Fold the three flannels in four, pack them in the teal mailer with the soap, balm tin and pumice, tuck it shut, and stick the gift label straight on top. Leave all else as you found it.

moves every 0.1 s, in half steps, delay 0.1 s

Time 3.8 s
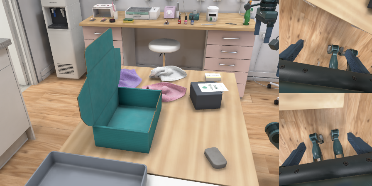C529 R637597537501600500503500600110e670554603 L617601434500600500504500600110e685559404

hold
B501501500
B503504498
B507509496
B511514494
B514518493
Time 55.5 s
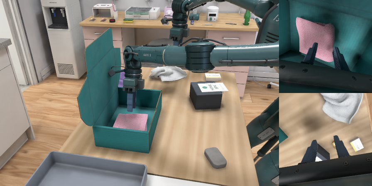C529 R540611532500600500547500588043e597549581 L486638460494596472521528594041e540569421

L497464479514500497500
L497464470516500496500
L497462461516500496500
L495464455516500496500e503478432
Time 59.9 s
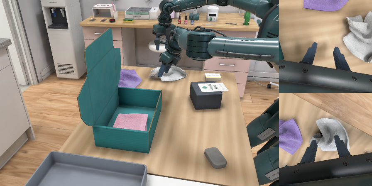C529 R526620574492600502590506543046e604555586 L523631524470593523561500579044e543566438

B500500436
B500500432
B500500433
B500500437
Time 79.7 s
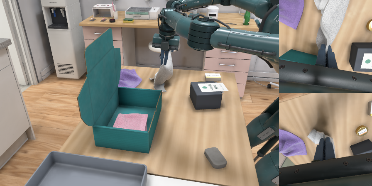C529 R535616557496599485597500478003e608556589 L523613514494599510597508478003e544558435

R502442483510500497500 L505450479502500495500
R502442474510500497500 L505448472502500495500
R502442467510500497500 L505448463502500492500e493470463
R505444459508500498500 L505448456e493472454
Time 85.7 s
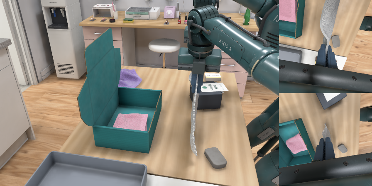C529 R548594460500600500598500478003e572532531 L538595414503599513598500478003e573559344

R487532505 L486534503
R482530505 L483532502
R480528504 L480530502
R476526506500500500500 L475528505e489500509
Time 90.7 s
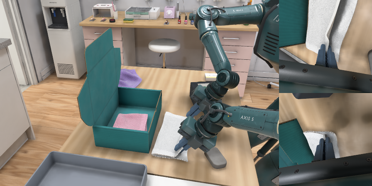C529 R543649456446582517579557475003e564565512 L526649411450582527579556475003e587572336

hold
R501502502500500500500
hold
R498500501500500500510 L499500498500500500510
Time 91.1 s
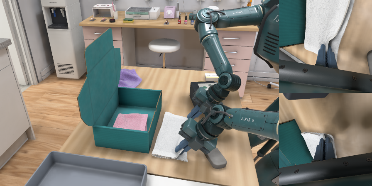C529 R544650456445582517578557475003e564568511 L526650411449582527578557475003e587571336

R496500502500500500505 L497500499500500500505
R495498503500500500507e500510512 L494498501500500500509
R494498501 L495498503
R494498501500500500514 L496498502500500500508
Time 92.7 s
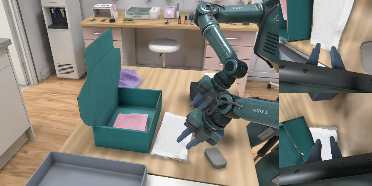C529 R547636455447583517580556477023e564561514 L530639409449582527579557476027e594567334

R496456509502484487500 L500480512502488492500
R494456510503480485503 L501480513501484490500
R492460514505480484500 L501480513500480488500
R491466516506480485500 L500482516502478487505
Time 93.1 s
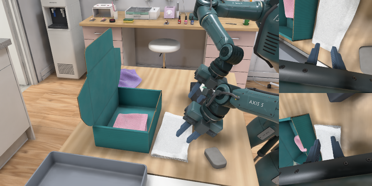C529 R546626457454588512588547489028e564554523 L530634411453585522585551486030e589568335

R489472517505480488500 L498482517502478487500
R490478519506480490509 L499482519503476485500
R487484526507480492500 L499484519503474485500
R482490533506480494508 L501486518503474485505
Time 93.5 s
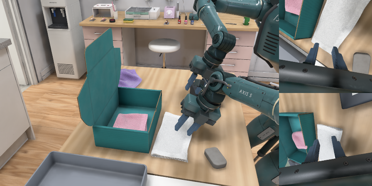C529 R544620461460591509592539504037e566550530 L530630415459590516591541502035e581569339

R480492546506480494500 L501486518501474486500
R475494557506480494507 L500488521501474486500
R470494569509478495500 L499492519504474486500
R467494577509478495507 L501492518504474486505e467496523
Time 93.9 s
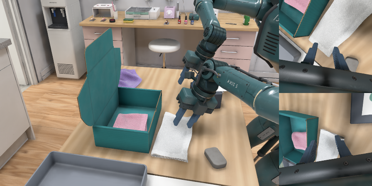C529 R540618470463593507592535518052e567549539 L530628418465593510593533518040e575569342

R466494583509478495500 L500494516502476487500e469496522
R463494587509478495507 L499498514501478490500e474500519
R460496588509478495500 L499500514501478490500e476500518
R459496587510476497507 L499502514502478492503
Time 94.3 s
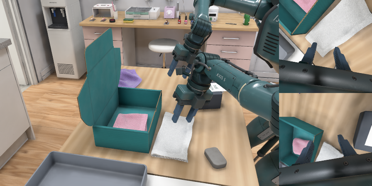C529 R532617488465593507588531535066e573548554 L530627422472596506590524536045e568569347

R459498587510476497500 L498502513502478492500
R458496581510476497507 L500502512501476490500
R458498573510476497500 L500502512501476490500
R459500566510476497504 L498504513502476492504
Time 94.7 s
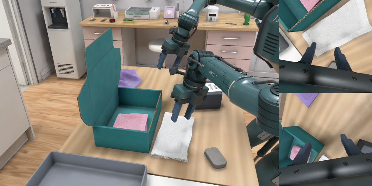C529 R523617506466594507581526552080e580549565 L529627425478598503584517551048e564569351

R459502562510476497500 L498504513502474492500
R458504555510476497504 L498504513502474492500
R455510555511474499500 L498506513501474490500
R455514555511472499505 L498506513501474490503
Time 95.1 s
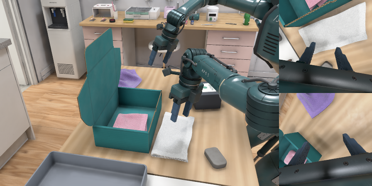C529 R513617520467594507570519569088e583551569 L529628428485599501573510568052e559571356

R452518554511472499500 L498506513502476492500
R451518552512470498504 L498506513502476492500
R452522549512470498500 L498506513501476493500
R454522548510472497504 L498506513501478493504
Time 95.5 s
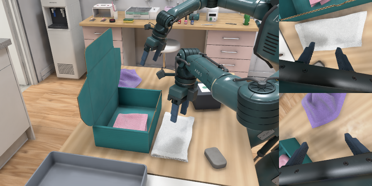C529 R504621531467594508555513582097e582554569 L528629430491600500561505579055e557572358

R454524546510472497500 L497506511502478495500
R455524543509474500505 L498506508502480495500
R459526537509476500500 L498508508502482495500
R462524535509478500504 L498508508502482495503
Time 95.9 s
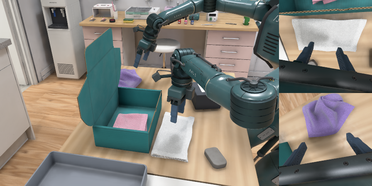C529 R493626542467594507536505593106e578560565 L528630432497600500546502589059e554573362

R465520528509480500500 L498506508502484495500
R471518523506484499500 L498506505500486496500
R483510511504490500500 L499504503e495496507
hold
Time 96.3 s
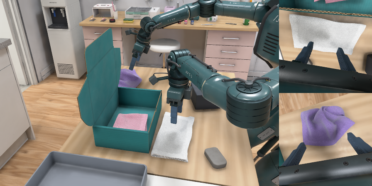C529 R486630547467594507524501597110e576564561 L527632434500600500536500593062e553574363

hold
hold
L499514503500496500500
L498530505500492500500
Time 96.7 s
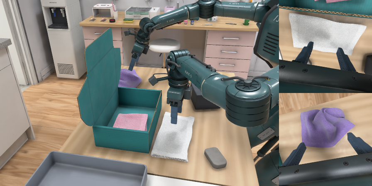C529 R486631547467594508522500598110e576564561 L527632434500600499536500593062e553573364

L498538505500490500500
L498538505501488502500
L499538507501488502500
L500538504500490500500
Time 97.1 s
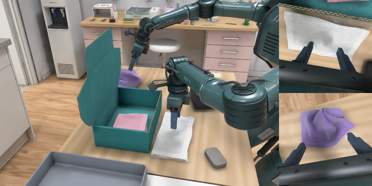C529 R486631547467594508522500598110e576564561 L527640435500600500528500596062e553578365

L500536504500492500500
L497534504500492500500
L500528504500494500500
L499524503500496500500
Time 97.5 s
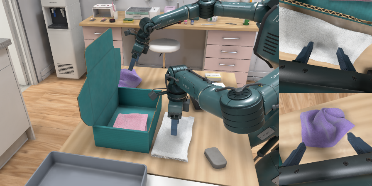C529 R486631547467594508522500598110e576564561 L527647436500600500522500598062e553580366

L500518500
L500516500
L500512500
L500508500
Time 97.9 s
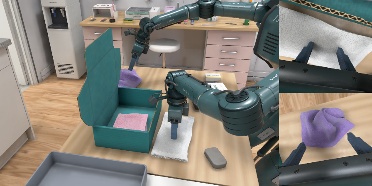C529 R486631547467594508522500598110e576564561 L527651437500600500520500598062e553582367

hold
L500506500
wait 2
L500506500500500500491
hold
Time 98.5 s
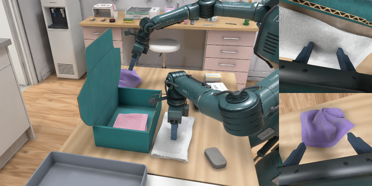C529 R486631547467594508522500598110e576564561 L527651437500600500520500598061e553583367

hold
hold
L501506497500500500493
hold
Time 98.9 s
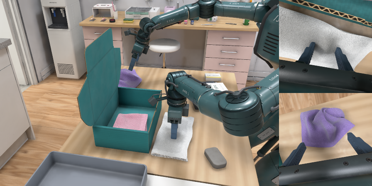C529 R486631547467594508522500598110e576564561 L527652437500600500520500598050e553583367

hold
hold
L501506497499500498493
hold
hold
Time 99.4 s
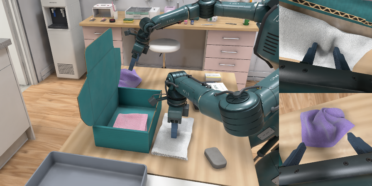C529 R486631547467594508522500598110e576564561 L527652437500600501520500598041e553583367

hold
L502506499498500501493
hold
hold
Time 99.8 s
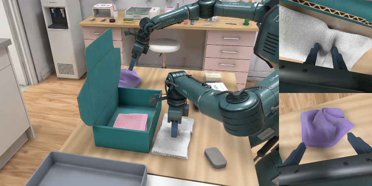C529 R486631547467594508522500598110e576564561 L527652437499600500520500598034e553583367

hold
L501506497499500498492
hold
hold
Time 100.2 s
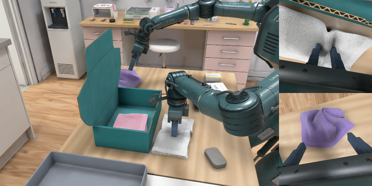C529 R486631547467594508522500598110e576564561 L527652437500600500520500598027e553583367

hold
L502506499500500500492
hold
hold
L501506497
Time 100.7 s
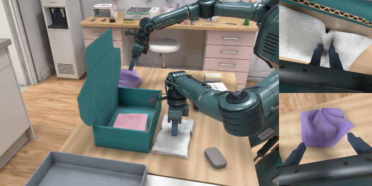C529 R486631547467594508522500598110e576564561 L527652437499600500520500598020e553583367

L501506497499500498492
hold
hold
hold
L500506500500500500493
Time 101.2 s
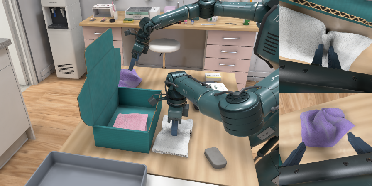C529 R486631547467594508522500598110e576564561 L527652437500600500520500598015e553583367

hold
hold
hold
L502506499499500498494
hold
